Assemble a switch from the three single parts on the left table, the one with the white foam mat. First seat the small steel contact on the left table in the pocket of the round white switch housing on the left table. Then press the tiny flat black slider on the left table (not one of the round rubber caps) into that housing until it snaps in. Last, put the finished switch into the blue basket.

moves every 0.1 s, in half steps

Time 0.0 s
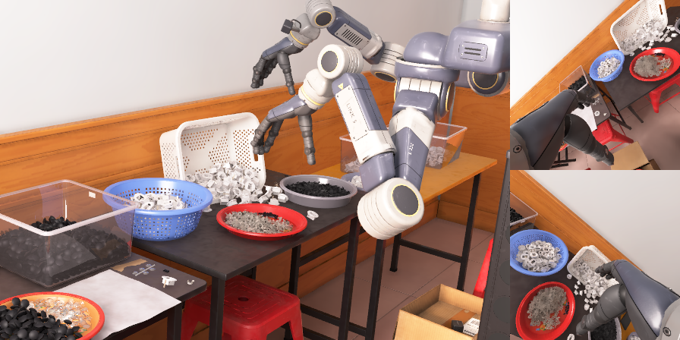C516 R515579730500600500420500560096t515488623i521606624m504606625r487607622l472604602e596561755 L520595624500600500580500440096t515512623i521394624m504394625r487393622l472396602e565602562

R504498500 L504498500
Lm500502500
Li498500500m500519499r500511501l500502501
Li496500500m500544485r500542494l502524507
Li495500500m501555462r502563467l506554496
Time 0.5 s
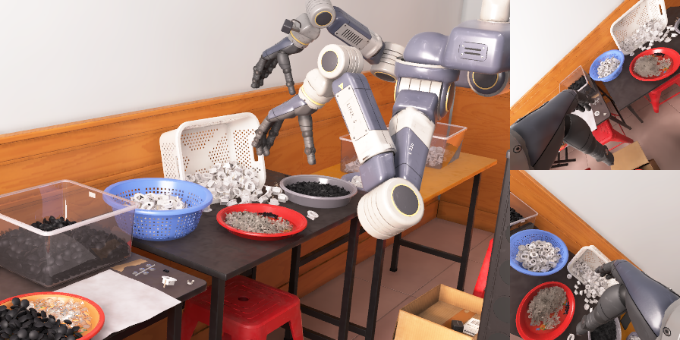C516 R515579730500600500420500560096t515488623i521606624m504606625r487607622l472604602e596561755 L520595624500600500580500440091t515512623i519394624m504417622r487411622l472403606e565602562

Lm502540457r503550448l507560468
Li498500500m502517470l505537455
Ll501511465
Lm500501494l500500486
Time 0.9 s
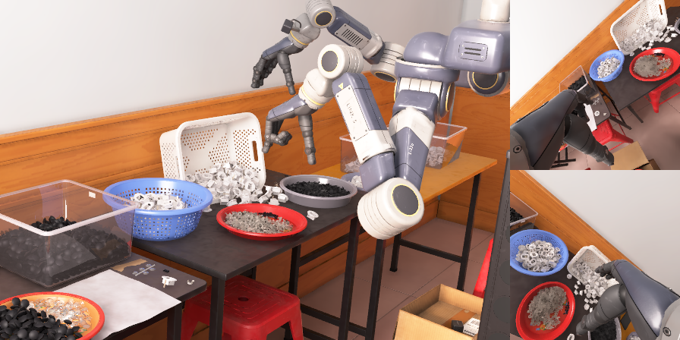C516 R515579730500600500420500560096t515488623i521606624m504606625r487607622l472604602e596561755 L520595624500600500580500440071t515512623i515395624m506457579r490461571l479462566e565602562

R502500500 Lm500500495r500499495l500499494
R502504500 L502504500
R504518500e500518500 L502518500r500500498e498518500
R504528500e500532500 L502528500r500500499e496530500
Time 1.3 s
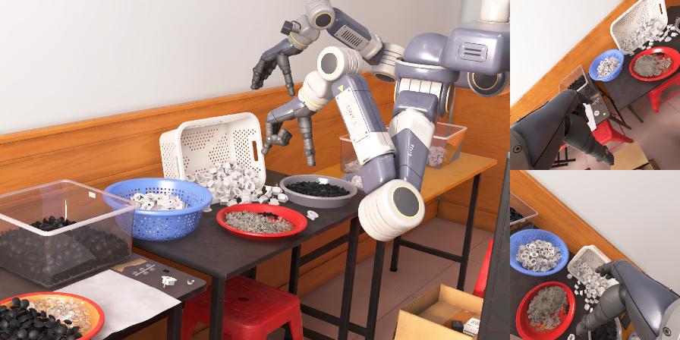C516 R515581730500600500420500560096t515488623i521606624m504606625r487607622l472604602e596563755 L520597624500600500580500440072t515512623i515394624m506457574r490460567l479461560e565604562

R502528500e498532498 L502528500e494530499
R502516500e498520500 L502518500e496518500
hold
L504498500
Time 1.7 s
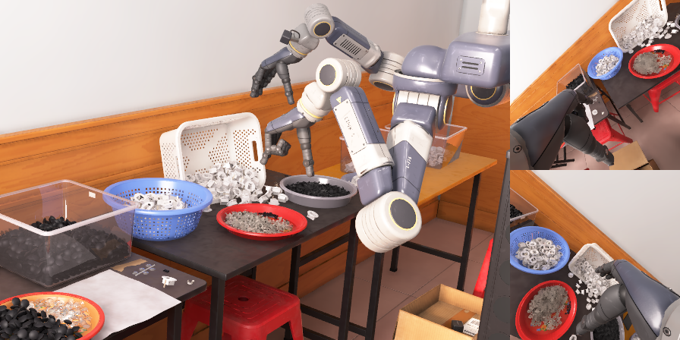C516 R515586730500600500420500560096t515488623i521606624m504606625r487607622l472604602e596567754 L520602624500600500580500440072t515512623i515394624m506457574r490460566l479461560e564608562

hold
hold
hold
hold
L504502499
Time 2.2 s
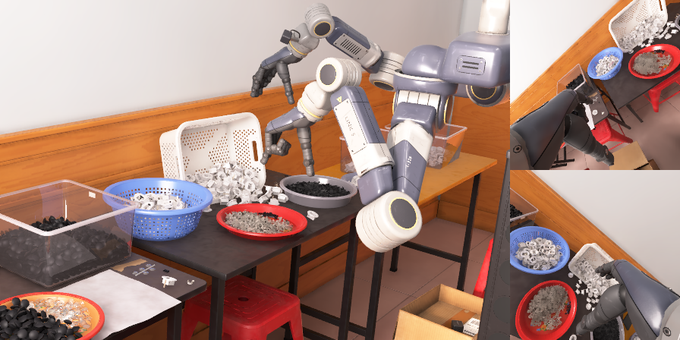C516 R515585730500600500420500560096t515488623i521606624m504606625r487607622l472604602e596567754 L520602624500600500580500440072t515512623i515394624m506457574r490460566l479461560e564608562

L504506497500498496500
L505512493503496492500
L505520491505494491500e524512501
L505526489505492489500e530512500
